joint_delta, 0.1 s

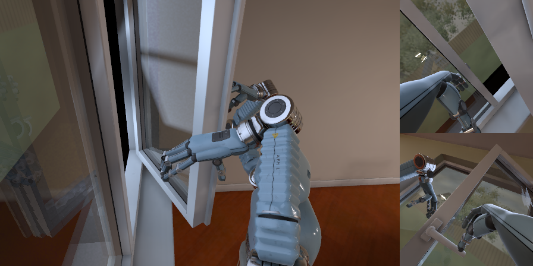R joints 63 85 41 118 -73 84 -144, 259 -202 1566, 55 45 -71, 57 42 71, 42, tips 16 60 128, 25 118 127, 6 118 127, -11 119 122, -27 122 106. L joints 144 67 -58 98 104 -115 68, 325 93 1526, 0 0 -100, -100 0 0, 108, tips 16 -23 126, 25 -155 127, 6 -155 127, -11 -156 122, -28 -156 103. Torso joints 459. Camera 316 527 1918, 1 -85 -53, -99 -6 8

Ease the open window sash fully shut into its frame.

R511517490486508493497501t500500499i500500500m500500500r500500500l500500500 L515496496486502494495500 T486
